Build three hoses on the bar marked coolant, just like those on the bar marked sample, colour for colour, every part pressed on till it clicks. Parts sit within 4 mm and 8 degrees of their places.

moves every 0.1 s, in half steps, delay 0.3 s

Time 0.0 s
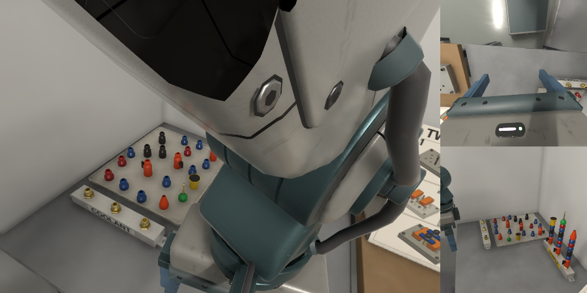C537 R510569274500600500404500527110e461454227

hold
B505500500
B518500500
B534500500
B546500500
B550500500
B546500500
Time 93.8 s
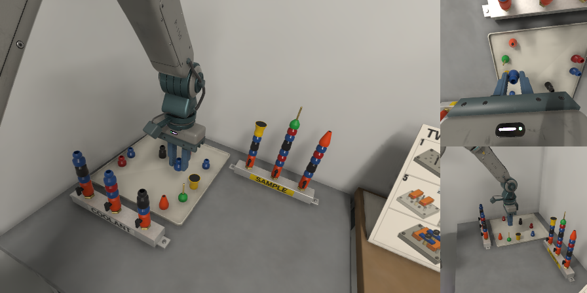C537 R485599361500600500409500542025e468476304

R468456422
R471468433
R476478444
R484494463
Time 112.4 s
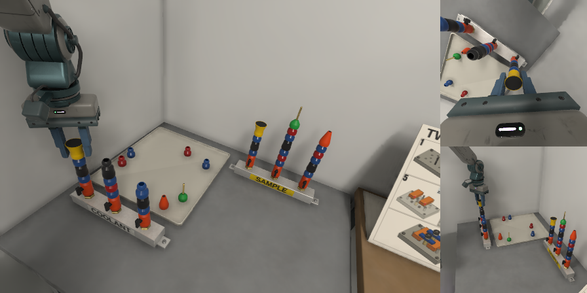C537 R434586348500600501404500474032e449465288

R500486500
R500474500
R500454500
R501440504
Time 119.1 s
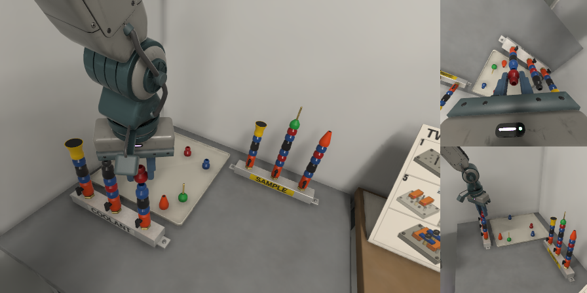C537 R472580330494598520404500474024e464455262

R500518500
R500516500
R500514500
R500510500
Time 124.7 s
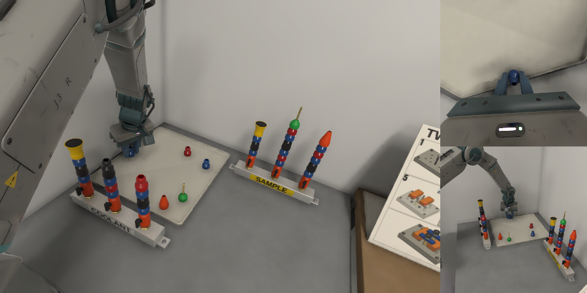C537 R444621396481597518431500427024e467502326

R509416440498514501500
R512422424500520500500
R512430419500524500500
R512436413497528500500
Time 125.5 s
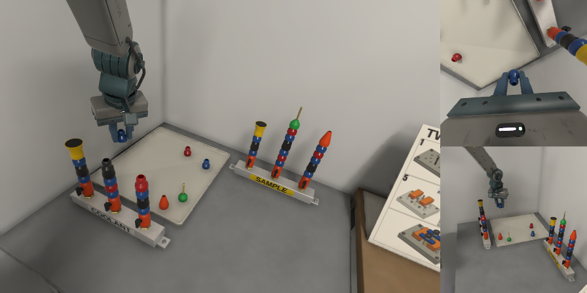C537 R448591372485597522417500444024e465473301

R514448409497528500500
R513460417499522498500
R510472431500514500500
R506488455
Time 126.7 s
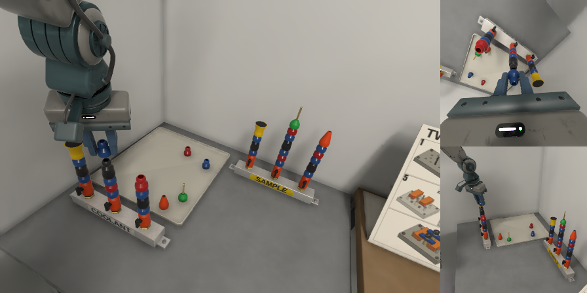C537 R453574339493597525404500474024e459455262

R500510500
R498520501
R498522501
R498520501
R500518500
R500516500
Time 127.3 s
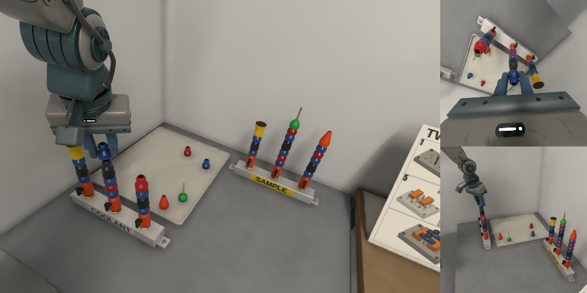C537 R453576339493597525404500474024e459455264

R500514500
R500510500
R502508499
R502508499500500500500
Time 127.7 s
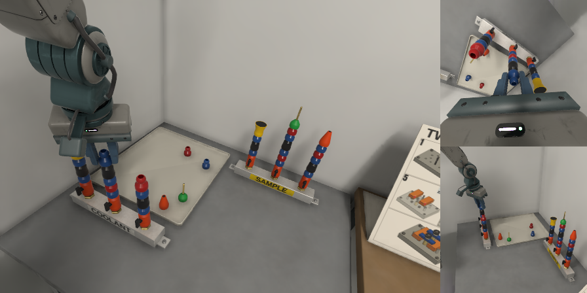C537 R453580339493597525404500474024e459456268

hold
hold
R500504500500500500514
R500502500
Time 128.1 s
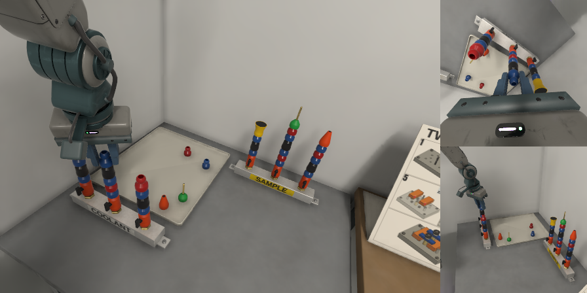C537 R453581339493596525404500474024e459456268

R498498501
R500494500
R500486500
R501474502
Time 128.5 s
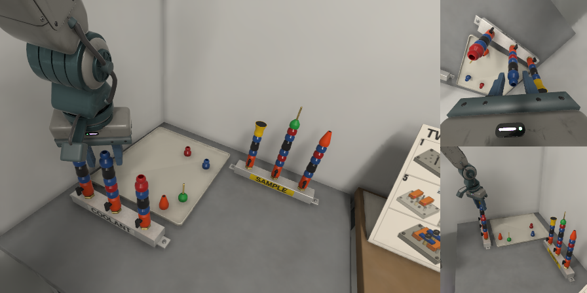C537 R453581339493596526404500474038e459457268

R503456503
R509446508
R526462525497500500500
R542488543494500500500
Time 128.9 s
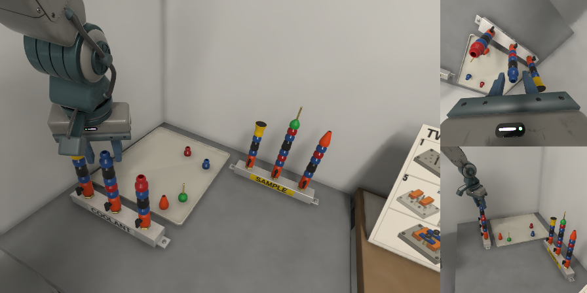C537 R453579339493596526404500474038e459456266

R556518560493500498500
R563538564492500497500
R566552565489500496500e519536599
R566556565489500496500e519544599
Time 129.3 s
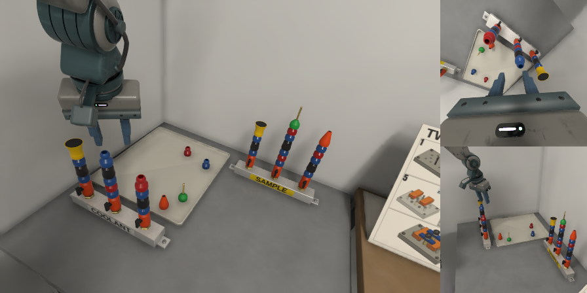C537 R456570343493597524404500474038e460456264

R565558563489500496500
R566556562489500496500
R565556563489500496500
R563558564489500496500
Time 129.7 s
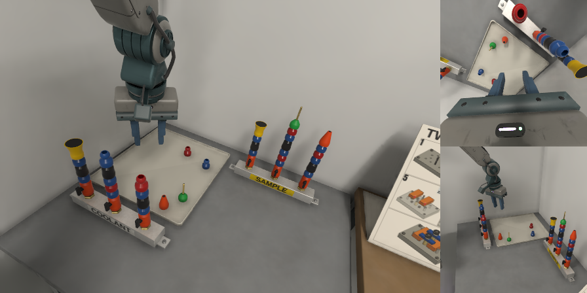C537 R471581358495599516404500474038e464463285

R562558563492500497500
R563558562492500497500
R563560562492500497500
R559560560495500497500
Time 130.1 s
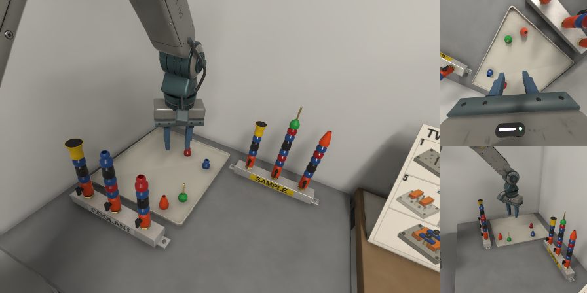C537 R484591371497600508404499473038e471476304

R549556551
R537548537499500498500
R522536523
R510524512
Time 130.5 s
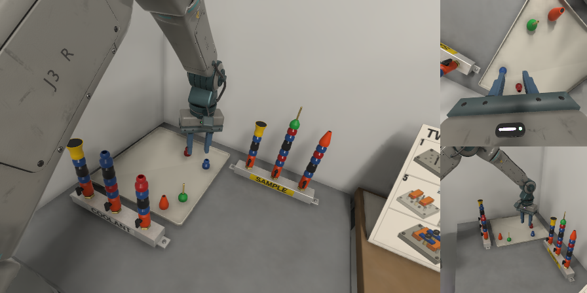C537 R497604384499600501404499473038e478494319

R504510505
hold
hold
hold
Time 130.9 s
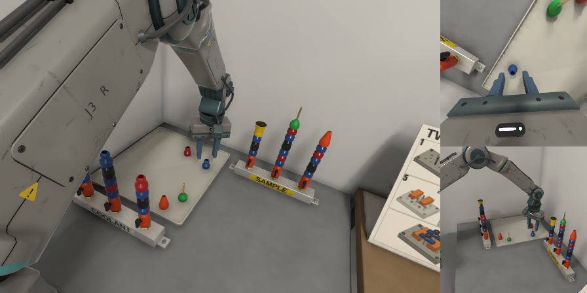C537 R504614391500600500404500473038e481504324

hold
R500510500
R502520499
R502532499
R502538499
R500532500
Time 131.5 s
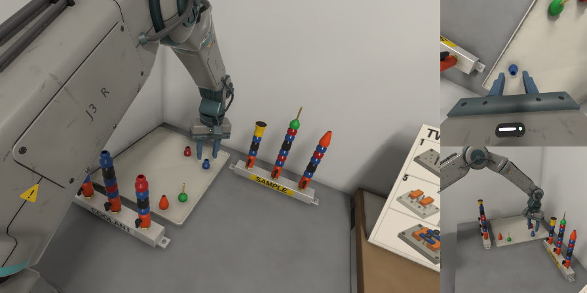C537 R504615392500600500404500473038e481505324

R500520500
R500508500
R500504500
hold
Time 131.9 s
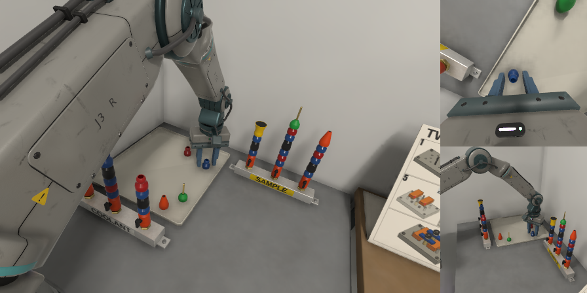C537 R505622391500600500404500474038e482509326

R500500500500500500462
hold
hold
hold
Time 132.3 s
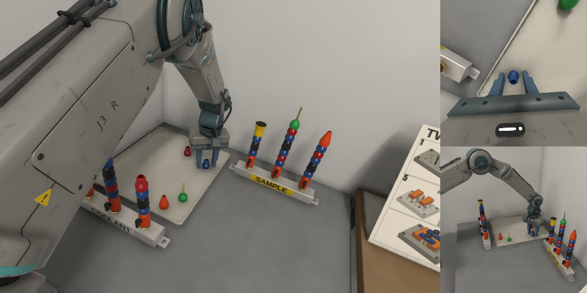C537 R505624392500600500404500474038e483510327

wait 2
R499488498
R498474494
R491452484
R484436469
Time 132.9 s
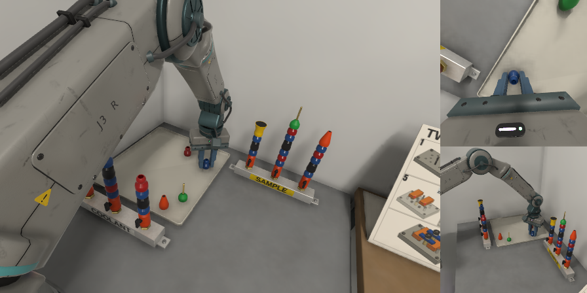C537 R505624392500600500404500474025e483510327

R474428451
R467430436
R463434429
R460438426
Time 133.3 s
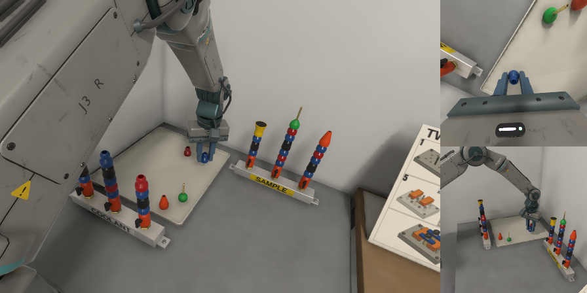C537 R503615388500600501404500473025e481501323

R459442422498500501500
R458444420
R458446420
R458446420
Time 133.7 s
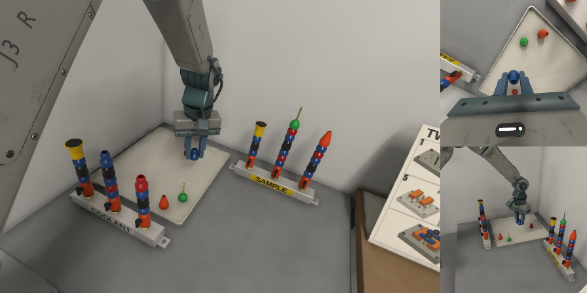C537 R494599371500600501404501473025e475483310

R458446420
R458446420
R456448421
R458452423
